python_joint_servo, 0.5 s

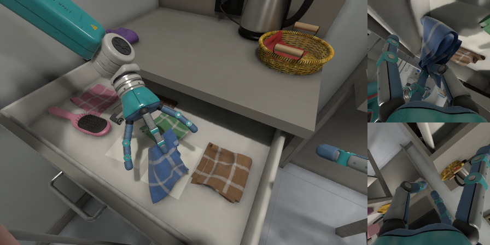R joints 40 44 -83 142 -10 -93 85, 345 -130 238, 77 18 -61, 59 15 79, 16, tips 0 -15 123, 96 0 109, 0 15 123, -96 0 108. L joints 52 57 -99 92 -30 42 47, 293 184 107, -32 -77 -56, 38 43 -82, 0, tips 0 4 124, 75 0 122, 0 -8 128, -76 0 122. Torso joints 451. Base. Head 31 49. Camera 143 41 411, 56 34 -75, 52 -85 0
right.servo_j([0.696, 0.764, -1.446, 2.477, -0.183, -1.619, 1.475])
right.gripper.move(0.016)
right.move_thumb(0.000, -0.015, 0.123)
right.move_index(0.096, 0.000, 0.109)
right.move_middle(0.000, 0.015, 0.123)
right.move_ring(-0.096, 0.000, 0.108)
left.servo_j([0.906, 1.001, -1.722, 1.614, -0.517, 0.742, 0.821])
left.gripper.move(0.000)
left.move_thumb(0.000, 0.004, 0.124)
left.move_index(0.075, 0.000, 0.122)
left.move_middle(0.000, -0.008, 0.128)
left.move_ring(-0.076, 0.000, 0.122)
torso.move(0.451)
base.move(0.000, 0.000, 0.000)
head.move(0.548, 0.849)

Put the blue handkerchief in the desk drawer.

right.move_index(0.097, 0.000, 0.109)
right.move_ring(-0.097, 0.000, 0.109)
left.servo_j([0.894, 0.978, -1.718, 1.570, -0.509, 0.734, 0.826])
left.move_thumb(0.000, -0.012, 0.114)
left.move_middle(0.000, 0.024, 0.109)
left.move_ring(-0.075, 0.000, 0.122)
head.move(0.546, 0.846)
